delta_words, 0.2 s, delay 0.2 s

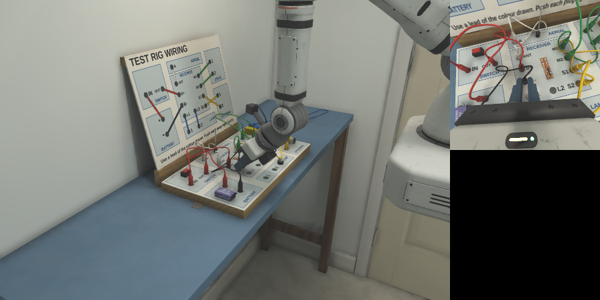R 44 480 925, -48 77 43, 66 0 75, 11. Base. Camera 1346, 0 43 90, 100 0 0

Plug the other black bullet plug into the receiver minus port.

R up 2 tipaway 0 open 15 B500500500
